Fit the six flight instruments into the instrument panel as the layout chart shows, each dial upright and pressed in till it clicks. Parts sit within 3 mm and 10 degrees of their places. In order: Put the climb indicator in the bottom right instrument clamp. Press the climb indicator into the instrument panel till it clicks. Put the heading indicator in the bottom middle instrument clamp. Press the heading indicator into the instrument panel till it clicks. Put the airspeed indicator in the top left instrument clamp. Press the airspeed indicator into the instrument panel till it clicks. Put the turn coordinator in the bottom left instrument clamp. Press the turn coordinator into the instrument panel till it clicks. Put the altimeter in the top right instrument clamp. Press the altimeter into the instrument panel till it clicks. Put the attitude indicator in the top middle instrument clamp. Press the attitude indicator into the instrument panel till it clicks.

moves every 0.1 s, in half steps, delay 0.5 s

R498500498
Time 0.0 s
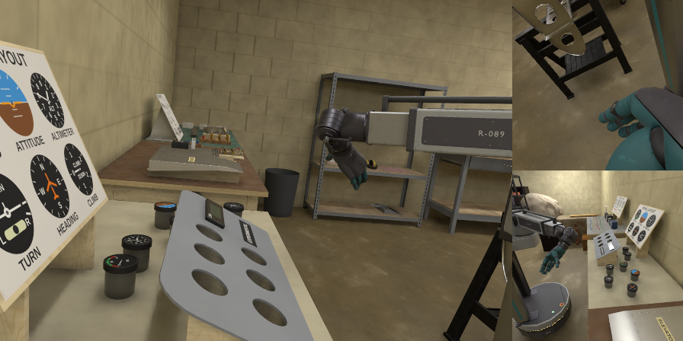C510 R570541541494546589589543484093t515490622i521603619m504605623r487605619l472601598e568507487

hold
Ri501500500r500493502l500498501
Ri502500500m501500500r500464501l501481507
Rm502500500r501442485l504457503
Rm502500500r503441464l509441481
Ri501500500r504464463l509454467
Rr502486474
Rl503494489
Rr501499495l501499498
Rl501499498 B500497500
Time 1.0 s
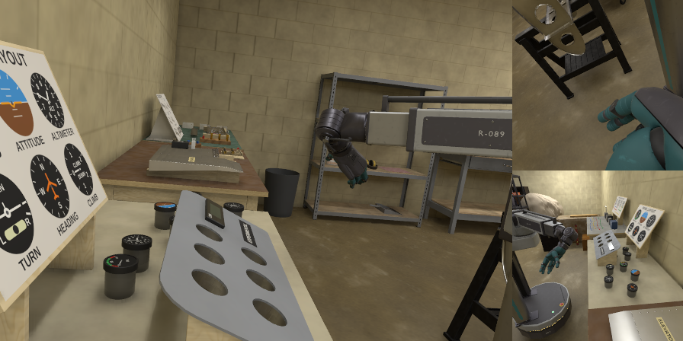C510 R570541541494546589589543484093t515490622i523603619m505605623r487581622l472589604e568507487

B499489500
Rr500499498l501500498 B497479500
B495469500
Rl501500499 B494459500
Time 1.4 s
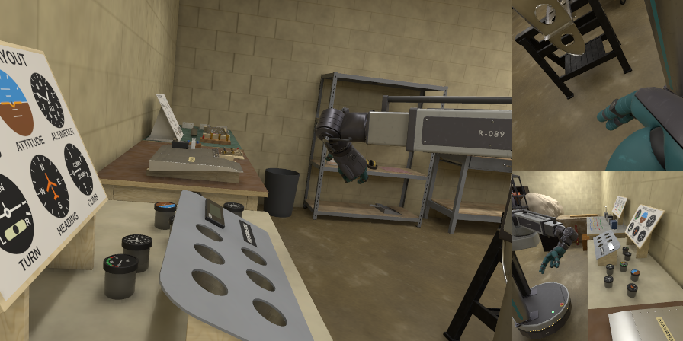C510 R570541541494546589589543484093t515490622i524603619m506605623r491532582l481534574e568507487

B494451500
Rr500500499 B493447500
B493443500
B493442500
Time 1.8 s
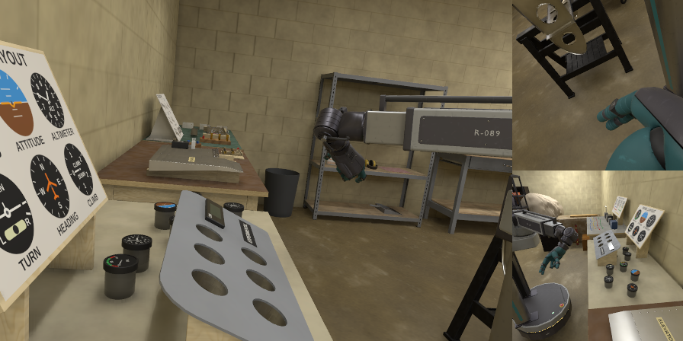C510 R568540545494545589589543484093t515490622i524603619m506605623r492531579l481532572e566507491

B492442500
B492446500
B493450500
B495458500
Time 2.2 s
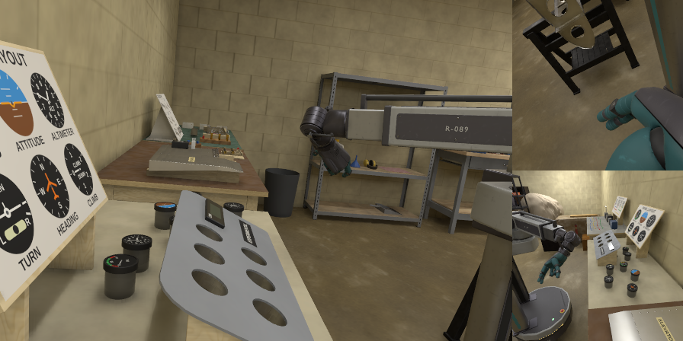C510 R561541564494546589589543484093t515490622i524603619m506605623r492531579l482532571e559507510

B496467500
B497477500
B498488500
hold
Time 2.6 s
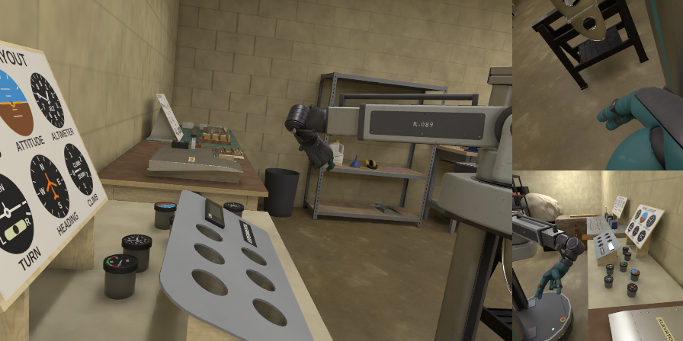C510 R553541587494546589589543484093t515490622i524603619m506605623r492531578l482532571e551507533

hold
hold
hold
R494498504502494498500t500502500i500499501m500498500
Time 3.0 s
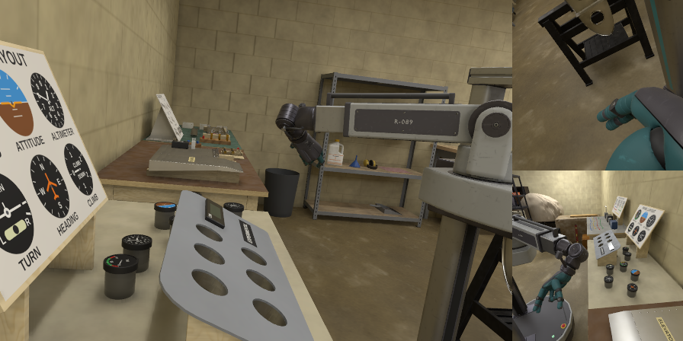C510 R548541600494546589589543484093t515490622i524603619m506605623r492531578l482532571e546507546

R488494509504488496500t500505500i500496501m500495500
R475488517506476494500t500505500m500495500
R465482526510464491500m500496500
R450476531515452485500
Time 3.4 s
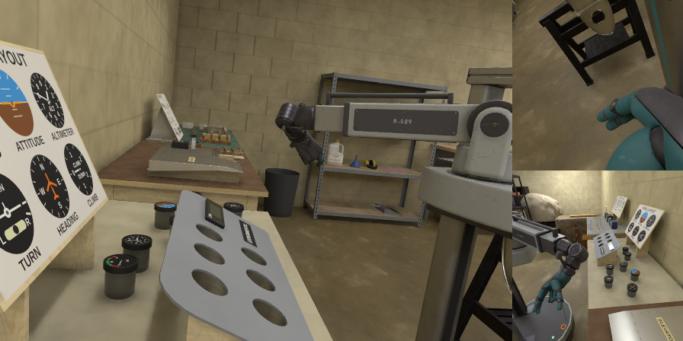C510 R547541601494546589589543484093t515490622i524603619m506605623r492531578l482532571e545507547

R438470533517444479500t500502500i500498501m500498500
R431466524519440475500t500501500i500499501m501500500
R427464516524438471500m500501500
R426464506526438469500m500501500
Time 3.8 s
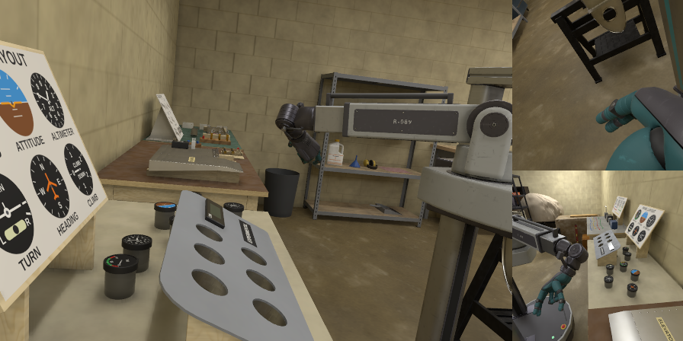C510 R546540603489544589590542490093t515494622i524600620m506602623r492531578l482532571e546508547

R424466496526440467500
R423468484526442465500
R425470476528442465500
R428474468530444465500
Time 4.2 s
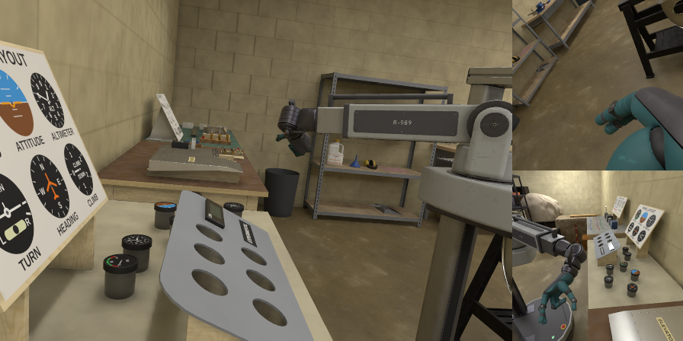C510 R534534609463539585592529526087t515496622i524598621m506599623r492531578l482532571e547509545

R428480460530444463500
R430486450532446462500
R435490445534446462500
R439496439532448464500
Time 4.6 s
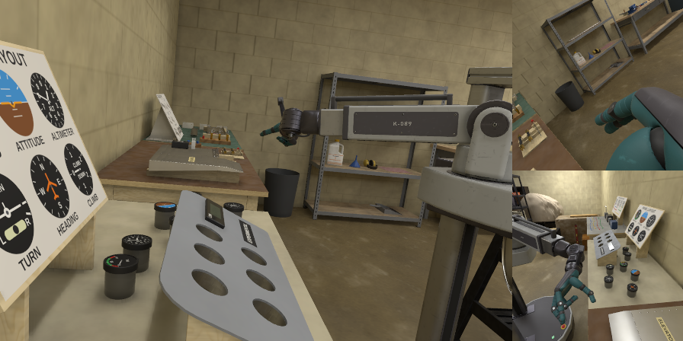C510 R515526609436538567572497569087t515497622i524598621m506599623r492531578l482532571e549510543

R443500435534450462500
R450506429536450462500
R454512426536450464500
R458516422536450464500
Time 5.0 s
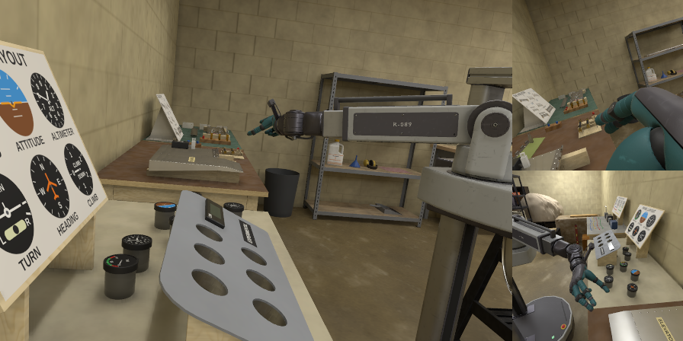C510 R500522601425544549535465587087t515497622i524598621m506599623r492531578l482532571e551511541

R464520420536450464500
R470526418536450464500
R476530417536450464500
R484534415538448464500
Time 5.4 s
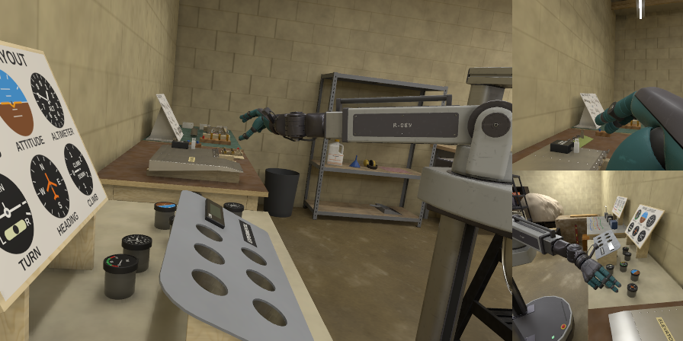C510 R488523587424556534491440579087t515497622i524598621m506599623r492531578l482532571e552511539

R490538415538448464500
R498540418536448466500
R504544418536448466500
R510548420536446466500
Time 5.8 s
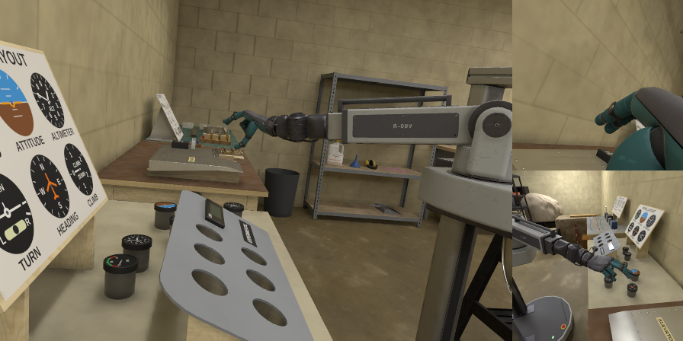C510 R481528571431567525450430551087t515497622i524598621m506599623r492531578l482532571e553512536

R516550423536446466500
R522550427534446466500
R526550427534446466500
R530550431532448468500
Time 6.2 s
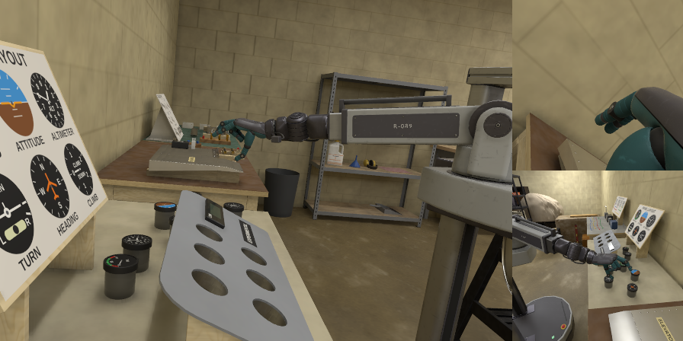C510 R479535556440576523424436514087t515497622i524598621m506599623r492531578l482532571e554512533

R529548437528450467500
R523544447524456471500
R514538459517464477500
R503532472511476485500
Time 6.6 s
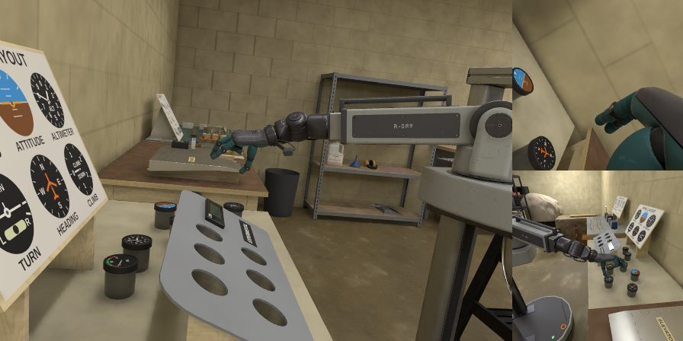C510 R484547538452584524415462463087t515497622i524598621m506599623r492531578l482532571e553511530

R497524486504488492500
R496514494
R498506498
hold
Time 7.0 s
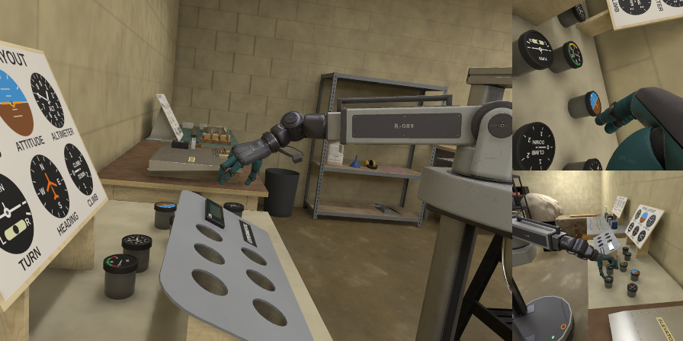C510 R490558526462588528429491430087t515497622i524598621m506599623r492531578l482532571e549511525

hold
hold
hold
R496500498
